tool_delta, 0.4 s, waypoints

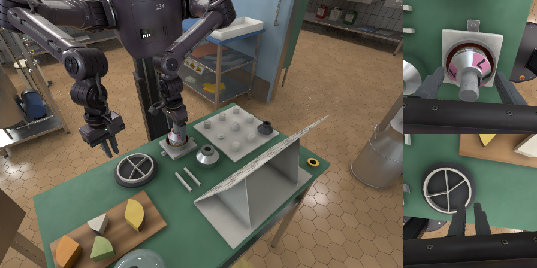R -284 499 476, 0 100 -1, -63 0 -78, 13. L -101 578 666, 2 100 0, -62 1 79, 81. Base. Camera 1505, 0 67 75, 100 0 0

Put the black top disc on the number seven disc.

R499500500 L461481430499500511503 B500500500
